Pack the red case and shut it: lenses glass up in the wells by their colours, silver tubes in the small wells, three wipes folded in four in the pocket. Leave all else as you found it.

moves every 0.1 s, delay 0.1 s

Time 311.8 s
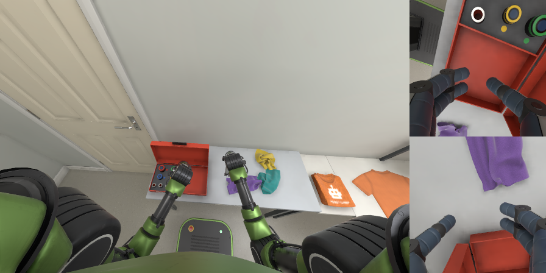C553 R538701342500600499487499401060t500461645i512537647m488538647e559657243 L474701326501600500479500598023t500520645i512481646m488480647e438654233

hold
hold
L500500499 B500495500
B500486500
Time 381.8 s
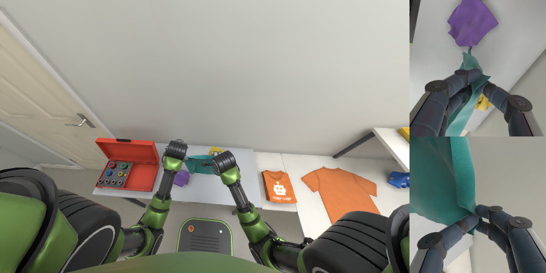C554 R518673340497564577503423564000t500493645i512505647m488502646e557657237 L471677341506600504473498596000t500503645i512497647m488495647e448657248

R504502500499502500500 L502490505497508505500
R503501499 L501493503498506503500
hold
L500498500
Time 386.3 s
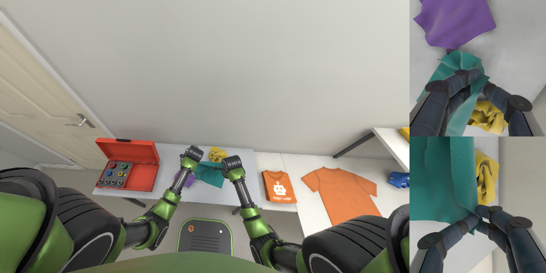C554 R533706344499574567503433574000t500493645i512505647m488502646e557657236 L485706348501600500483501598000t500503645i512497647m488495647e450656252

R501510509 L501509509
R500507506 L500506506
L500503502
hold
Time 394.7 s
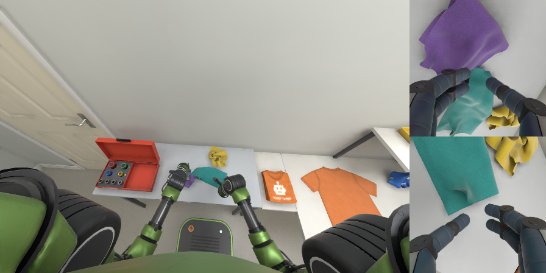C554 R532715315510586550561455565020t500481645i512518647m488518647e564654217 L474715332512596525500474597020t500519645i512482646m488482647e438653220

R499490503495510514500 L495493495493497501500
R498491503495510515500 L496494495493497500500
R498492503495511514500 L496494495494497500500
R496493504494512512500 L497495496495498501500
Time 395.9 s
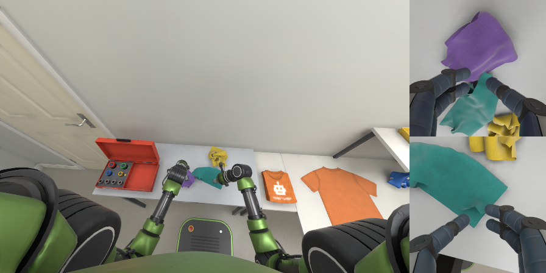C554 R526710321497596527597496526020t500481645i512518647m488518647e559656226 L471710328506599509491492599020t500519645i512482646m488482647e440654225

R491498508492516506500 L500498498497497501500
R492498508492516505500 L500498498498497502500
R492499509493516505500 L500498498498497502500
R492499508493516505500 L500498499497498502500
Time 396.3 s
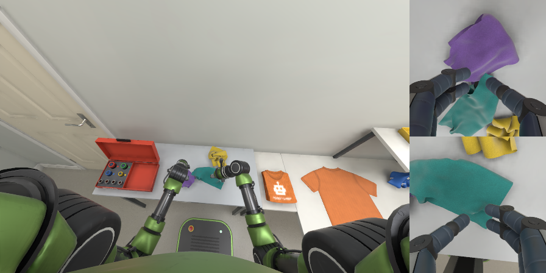C554 R523709324495598518600504506020t500481645i512518647m488518647e558657230 L471710328504600506488495599020t500519645i512482646m488482647e440654226

R491499508493516506500 L500498499497498501500
R491498508493516506500 L500498499497498502500
R492499508493516505500 L500498498498498502500
R493498507494515505500 L500498498498498502500
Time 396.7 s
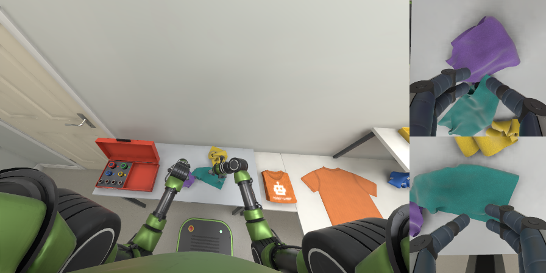C554 R519709327491599510598510485020t500481645i512518647m488518647e558657234 L471709328502600502485498599020t500519645i512482646m488482647e440655228

R494499506494513504500 L500498499498498501500
R495499504496509503500 L501498499
R497499503497506502500 L501499499499499500500
R498499501499504501500
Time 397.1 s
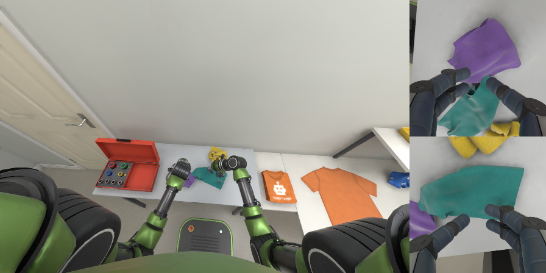C554 R517709329488599505595513471020t500481645i512518647m488518647e557657237 L471709327501600501483500599020t500519645i512482646m488482647e441655230

L500499499
hold
hold
hold
hold
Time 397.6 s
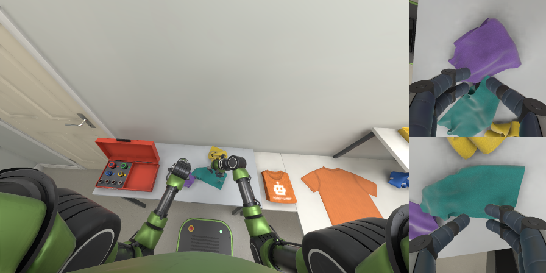C554 R517709329488599505594513470020t500481645i512518647m488518647e557657236 L471709327501600500483500599020t500519645i512482646m488482647e441655230

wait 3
R500498499 L500498499
R500492499e500492501 L500492499e500492501
R500483499e500483501 L500483499e500483501
R500474499e500476501 L500474499e500476501
R500469499e500475501 L500469499e500475501
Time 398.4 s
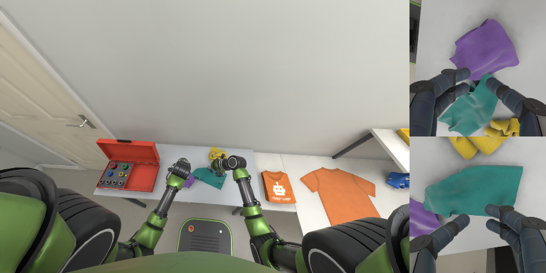C554 R518708330488599505594513469020t500481645i512518647m488518647e558657237 L471708328501600500483500599020t500519645i512482646m488482647e441655230

R500469499e500475501 L500470499e500475501
R500472499e500475501 L500472499e500475501
R500476499e500475501 L500476499e500475501
R500483499e500476500 L500483499e500476501
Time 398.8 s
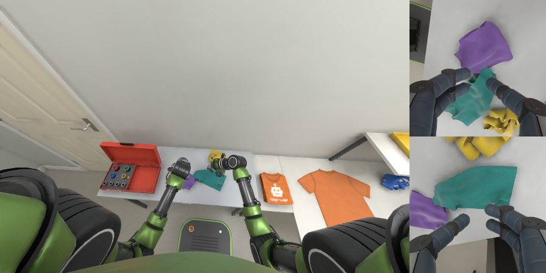C554 R515708337488599505594513470020t500481645i512518647m488518647e556657244 L469708334501600500483500598020t500519645i512482646m488482647e439656237

hold
hold
hold
L500498499
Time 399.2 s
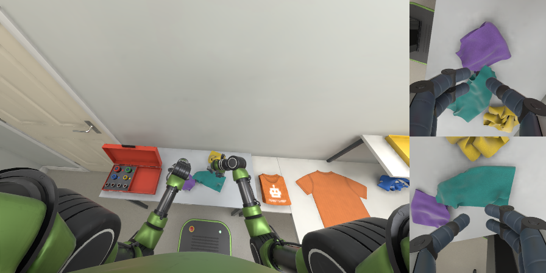C553 R516707333488599505594513468020t500481645i512518647m488518647e555655240 L469707332501600500484500599020t500519645i512482646m488482647e438653234

hold
hold
R500500499501497500500t500493500i500507500m500507500
R500501499502494500500t500485500i500515500m500515500 L499500498
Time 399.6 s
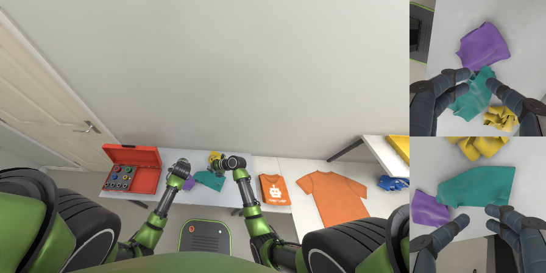C553 R516707333488599505594513469021t500480645i512518647m488518647e555655239 L469707331501600500484500599020t500519645i512482646m488482647e438653234

R499503500503490499500 L498501497500499500500
R499504500503486498500 L497501496
R499506500504483498500t500497500 L496501496
R499507500505482498500 L496502496
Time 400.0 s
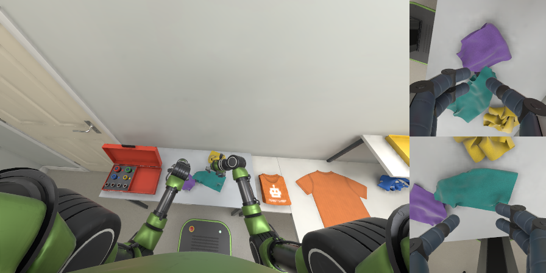C553 R515708333489599507598512485049t500466645i512532647m488533647e555655241 L468707331501600500483500599020t500519645i512482646m488482647e438653233

R499507500506481498500 L496502495
R498506500506480497500 L496502495500499500500
R498506500505480497500 L495501495
R498507499505480497500 L495502495
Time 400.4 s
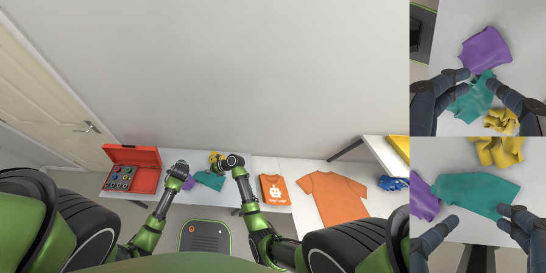C553 R515711334489599512599510507050t500466645i512533647m488533647e554655243 L467708329501600500483500598020t500519645i512482646m488482647e438653232

R499507500505480498500 L495502495
R499507500506480498500 L496502495500499500500
R499506500506481498500 L496502495
R499507500505481497500 L496502495
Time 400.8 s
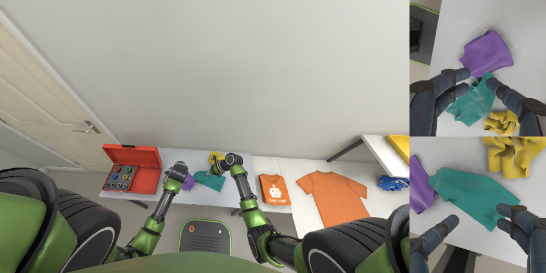C553 R515714334489598516594505535050t500466645i512533647m488533647e554654246 L465709328501600500482500598020t500519645i512482646m488482647e437652230

R498507500505480497500 L496502495
R498506500505480497500 L496502496500499501500
R498506500506480498500 L496502496
R498506500505481497500 L496502496500499500500
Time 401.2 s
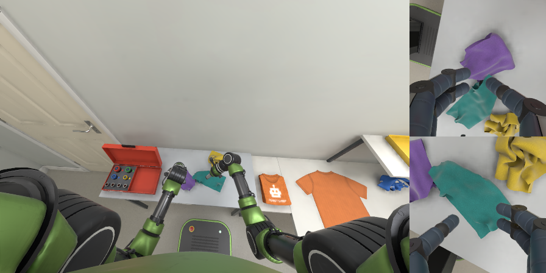C553 R514716335488597520582499557050t500466645i512533647m488533647e553654249 L464710327501600500481500598020t500519645i512482646m488482647e437652228

R498507500504481496500 L495502495
R498507500503481495500 L495501495
R497507501503480494500 L495501495500499500500
R497507500503480494500 L496502495
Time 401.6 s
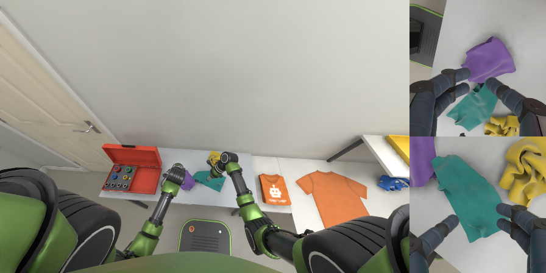C553 R513719335488597522566491575050t500466645i512533647m488533647e552654253 L462711325501600500480500598020t500519645i512482646m488482647e437651226

R497507500502480494500 L495502496
R497506501502481494500 L495503496
R497507501502481493500 L495502496500499500500
R496506501503481493500 L496502495
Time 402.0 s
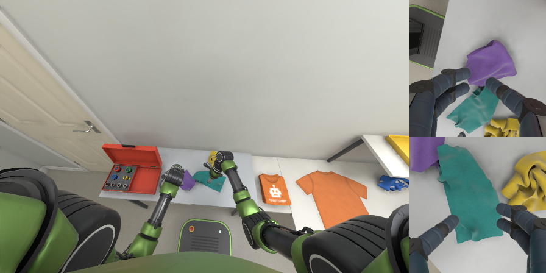C553 R512722336491597522545485588050t500466645i512533647m488533647e550653257 L460712324501600500479500598020t500519645i512482646m488482647e437651225

R496507500503481494500 L496502495
R496506500502481494500 L496502496
R497506500502480494500 L496502496500499500500
R497506501502480493500 L496502496
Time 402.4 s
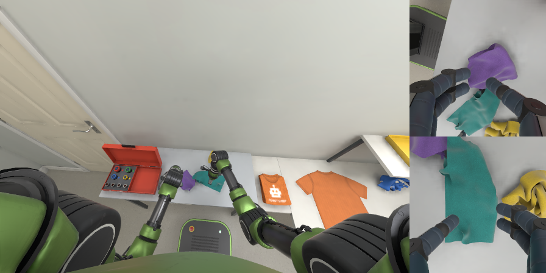C553 R511724336493597523521479596050t500466645i512533647m488533647e548652260 L459713323501600500478501598020t500519645i512482646m488482647e437650223

R497507500503480493500 L496503496
R497507500503481494500 L496503496501499500500
R497507500502481494500 L496503496
R498507500500481495500 L496502496500499500500
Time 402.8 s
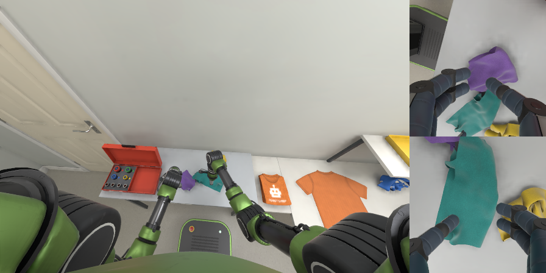C553 R510727336494597524498476597050t500466645i512533647m488533647e546652262 L457714322501600500477500597020t500519645i512482646m488482647e437650222

R497506500498480495500 L496502496500499500500
R497506501497480496500 L496502497
R498506501496480497500 L496503497500498500500
R498506500496480497500 L496503497
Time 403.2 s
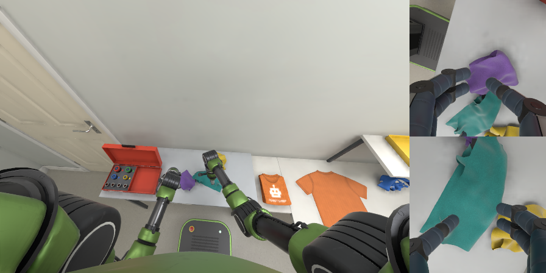C553 R509729337494598520473479594050t500466645i512533647m488533647e543650266 L456715321501600500476500597020t500519645i512482646m488482647e437650221

R498507500496480497500 L496503496
R498507500496481496500 L497503496500499501500
R498506500496481496500 L497503497
R498506500495480496500 L498503497500498500500
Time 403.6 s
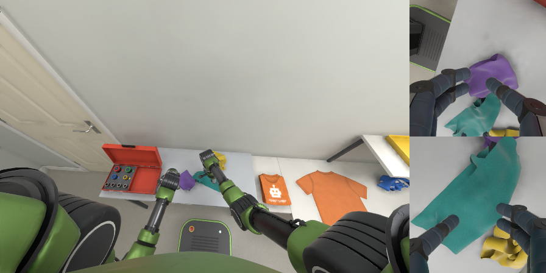C553 R508732337494599513448486584050t500466645i512533647m488533647e539648272 L454716320501600500474500597020t500519645i512482646m488482647e438649220

R498506500495480497500 L497502498
R499506500496480497500 L498502497
R499506500496480497500 L498502498500499500500
R499506500496480497500 L498502497
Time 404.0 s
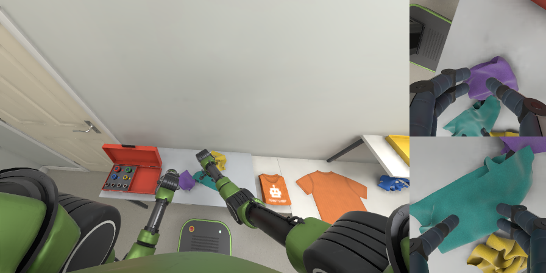C553 R507735337496600506428493569050t500466645i512533647m488533647e535645276 L453717319501600500473501596020t500519645i512482646m488482647e438649219

R498508500497480497500 L498502498
R499510499497481497500 L498503498
R499510499498482497500 L499503499
R500508499498484498500 L500502499
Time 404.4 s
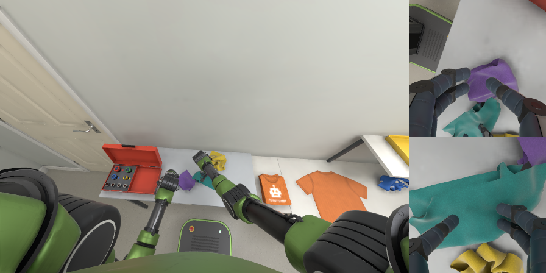C553 R507738337499600501413498549050t500466645i512533647m488533647e531642280 L452719319501600500472501596020t500519645i512482646m488482647e438649219

R500506499499488499500 L501501499
R501504499499492499500 L501501499
R501502499
hold
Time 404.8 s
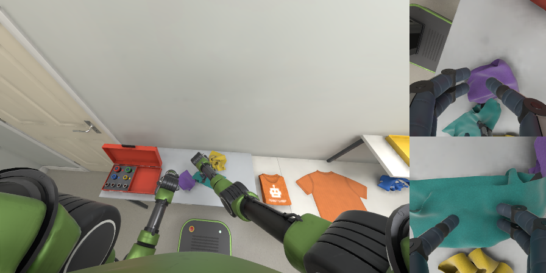C553 R507740337500600499408500539050t500466645i512533647m488533647e530641281 L453719319501600500472501596020t500519645i512482646m488482647e438649219

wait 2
R501501499
R501502499
R500503499
R500503500
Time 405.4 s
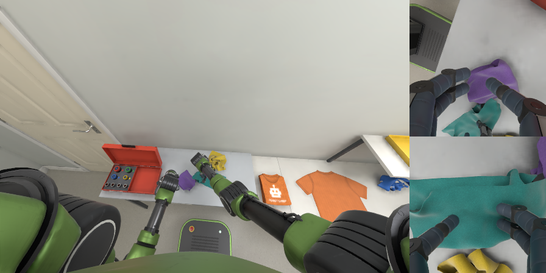C553 R507741337500600499408501539050t500466645i512533647m488533647e529641282 L452719319501600500472501596020t500519645i512482646m488482647e438649219

R500504499
R501505499
R501506499
R501506499
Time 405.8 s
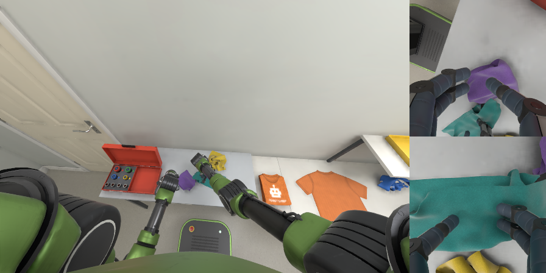C553 R507743337500600499408501539050t500466645i512533647m488533647e528639284 L452719319501600500472501596020t500519645i512482646m488482647e438649219

R500506499
R500506499
R500506499
R501506499
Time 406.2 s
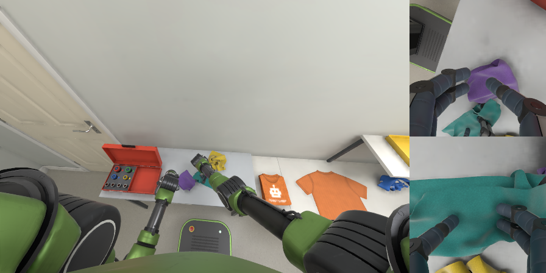C553 R506745338500600499408500539050t500466645i512533647m488532646e526637286 L452719319501600500472501596020t500519645i512482646m488482647e438649219

R502499498
hold
R502498498i500502500m500503501
Ri500501500
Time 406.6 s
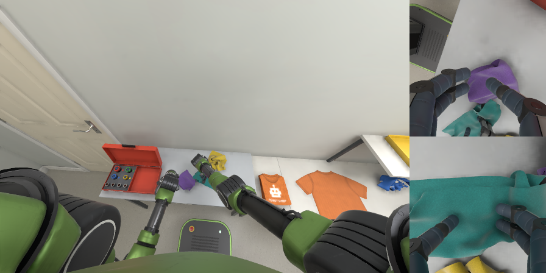C553 R507745338500600500408500539050t500466645i512532647m488532646e527638286 L453719320501600500472501596020t500519645i512482646m488482647e439649220

hold
hold
Rt500505500i500495500m500496500
Rm500495500
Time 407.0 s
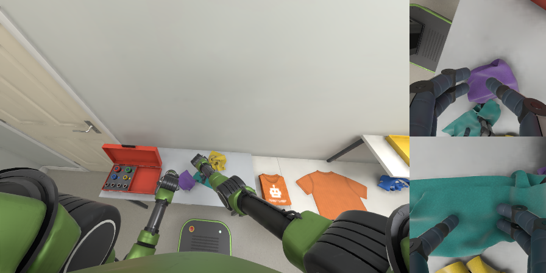C553 R506745337500600499408500539050t500466645i512533647m488533646e527638286 L452719319501600500472501596020t500519645i512482646m488482647e438649219

Rt500505500i500495500
Rt500505500i500495500m500495500
Rt500505500i500495500m500495500
Rt500505500i500495500m500495500
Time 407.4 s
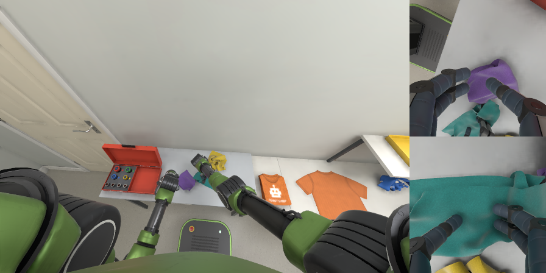C553 R506745338500600499408501539038t500472645i512527647m488528646e527638286 L452719319501600500472501596020t500519645i512482646m488482647e438649219

Rt500505500i500495500m500495500
Rt500505500i500495500m500495500
Rt500505500i500495500m500495500
Rt500505500i500495500m500495500
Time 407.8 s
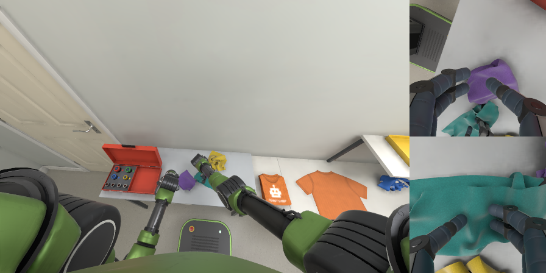C553 R506745337500600499408501539027t500478645i512522647m488523646e527638286 L452719319501600500472501596020t500519645i512482646m488482647e438649219

R501500499t500505500i500495500m500495500
R501501499t500505500i500495500m500495500
R501501499t500505500i500495500m500495500
R501501499t500505500i500495500m500495500
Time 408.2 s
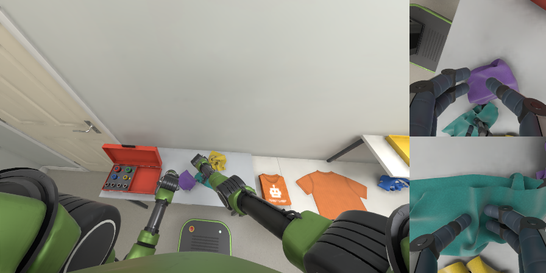C553 R507745338500600499408501539014t500484645i512515647m488517646e526637286 L452719319501600500472501596020t500519645i512482646m488482647e438649219

Rt500505500i500495500m500496500
Rt500505500i500495500m500496500
Rt500505500i500495500m500496500
Rt500505500i500495500m500496500
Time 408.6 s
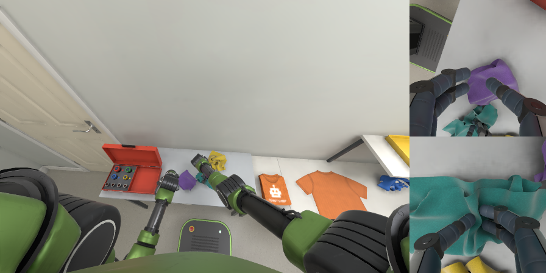C553 R506745338500600499408500538004t500490646i512510647m488512646e526637287 L452719319501600500472501596020t500519645i512482646m488482647e438649219

Rt500505500i500495500m500496501
Rt500506500i500494500m500496501
Rt500501499i500494499m500495500
Ri500493499m500493499
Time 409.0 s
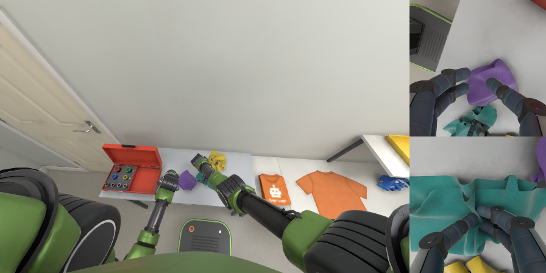C553 R506745338500600499408500539000t500492647i512507648m488509648e526637287 L452719319501600500472501596020t500519645i512482646m488482647e438649219

R501501498i500497499m500493499
Rm500493499
Rt500506498i500495498m500497499
Rt500514494i500489495m500492496
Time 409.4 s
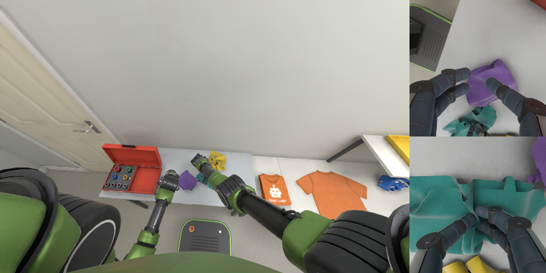C553 R506745338500600499408500539000t500489647i512505648m488505647e526637287 L453719319501600500472501596020t500519645i512482646m488482647e439649219

Rt500521489i500483492m500486492
R502500498t500524487i500481490m500483491
hold
Rt500522488
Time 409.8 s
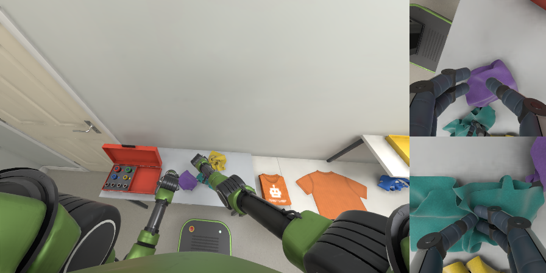C553 R506745338500600499408501539000t500491646i512504647m488504646e526637286 L452719319501600500472501596020t500519645i512482646m488482647e438649219

hold
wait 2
R500497499
R500495499501500501500
R499491499501499502500m500485492
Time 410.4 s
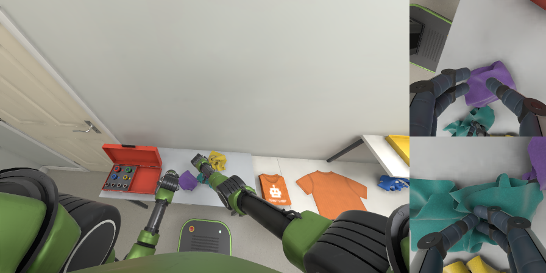C553 R506744338500600499408501539000t500492645i512503647m488504646e527638285 L452719319501600500472501596020t500519645i512482646m488482647e438649219

R499487499501500503500
R498483500501500503500
R498481501501500503500
R497480501502500503500
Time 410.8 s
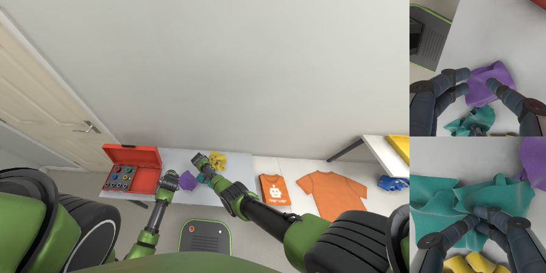C553 R506740338497600500408497538000t500492645i512503647m488504646e531643279 L452719319501600500472501596020t500519645i512482646m488482647e438649219

R496480501502500504500
R495481501502500505500
R495482501502500506500
R494482502503500507500
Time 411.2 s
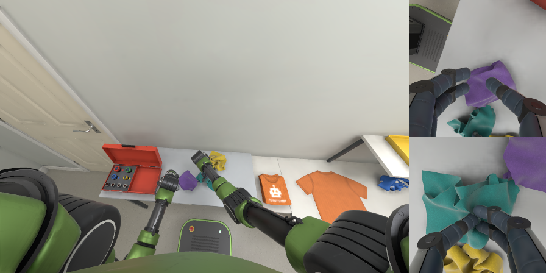C553 R504733339492600503408491538000t500492645i512503647m488504646e534646274 L452719319501600500472501596020t500519645i512482646m488482647e438649219

R494482501503500507500
R493481501503500507500
R493482501503500507500
R493482501503500507500
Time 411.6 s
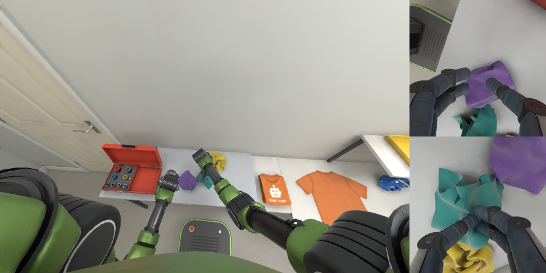C553 R501726340483598506409482538000t500492645i512503647m488504646e537648270 L452719319501600500472501596020t500519645i512482646m488482647e438649219

R493482501502500507500
R493481501502500507500
R493482500502500507500
R494484499503500506500
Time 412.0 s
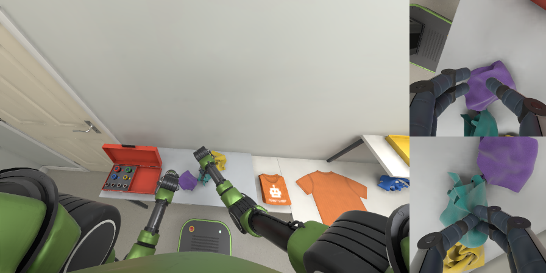C553 R498721340476597509411474537000t500492645i512503647m488504646e539649268 L452719319501600500472501596020t500519645i512482646m488482647e438649219

R495486499503500505500
R496489500502500504500
R498492499501500503500
hold
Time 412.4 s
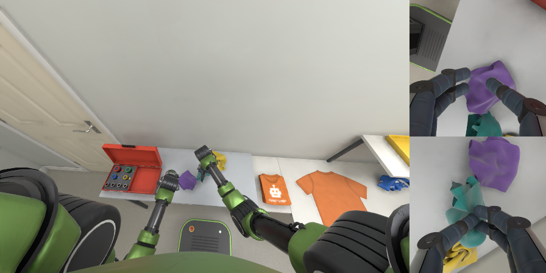C553 R496715341469594512413467536000t500492645i512503647m488504646e541650265 L452719319501600500472501596020t500519645i512482646m488482647e438649219

R500498499
hold
hold
hold
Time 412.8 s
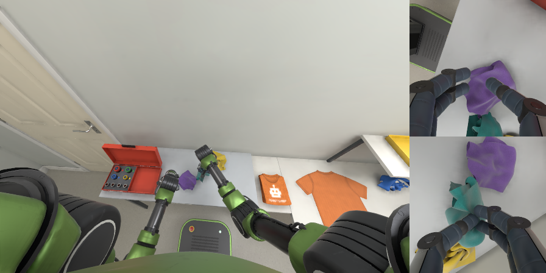C553 R496715341468594512413466536000t500492645i512503647m488504646e541650265 L452719319501600500472501596020t500519645i512482646m488482647e438649219

hold
hold
hold
hold
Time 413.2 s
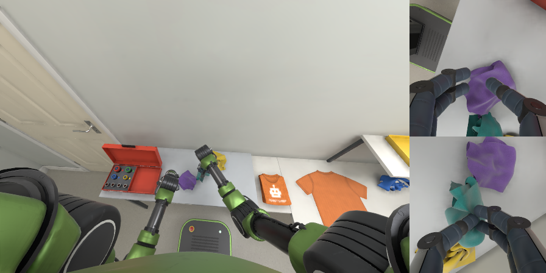C553 R496715341468594512413466536000t500492645i512503647m488504646e541650265 L452719319501600500472501596020t500519645i512482646m488482647e438649219

R500497500501500501500
R499495501
R498491502502500503500
R496489503503500504500
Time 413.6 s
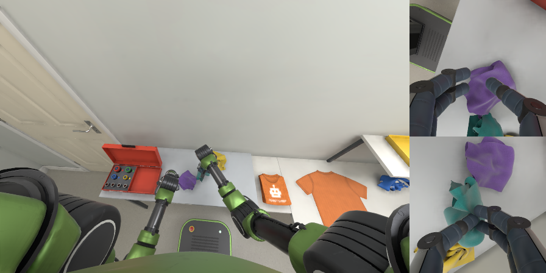C553 R495713341467593513414465536000t500492645i512503647m488504646e541650265 L452719319501600500472501596020t500519645i512482646m488482647e438649219

R495487504504500505500
R495486505504501505500
R494485506504501505500
R494486507504501506500
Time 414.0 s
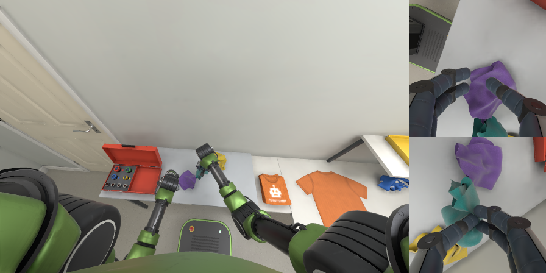C553 R493708343462591518416458534000t500492645i512503647m488504646e542651264 L452719319501600500472501596020t500519645i512482646m488482647e438649219

R492487507504500506500
R492489508505500506500
R491489508505500506500
R491490508505500507500
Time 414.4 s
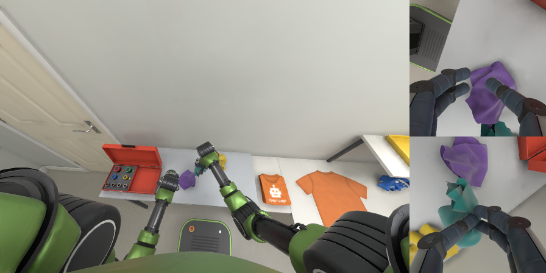C553 R490704347455586523420450532000t500492645i512503647m488504646e542651264 L452719319501600500472501596020t500519645i512482646m488482647e438649219

R492491508505500506500
R493492507504501505500
R495494505503501504500
R496496503502500503500
